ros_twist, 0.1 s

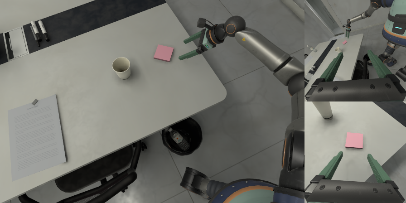R 389 -620 806, 67 4 -74, 6 -100 0, 80. L 440 79 1079, -25 -88 -41, -85 40 -35, 80. Camera 314 -103 1470, 17 -34 -93, -94 -35 -4

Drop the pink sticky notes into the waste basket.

right_twist: {linear: {x: 0.176, y: 0.028, z: -0.016}, angular: {x: -0.01, y: -0.01, z: -0.04}}
right_gripper: {position: 0.080}
left_twist: {linear: {x: 0.000, y: 0.000, z: 0.000}, angular: {x: 0.00, y: 0.00, z: 0.00}}
left_gripper: {position: 0.080}
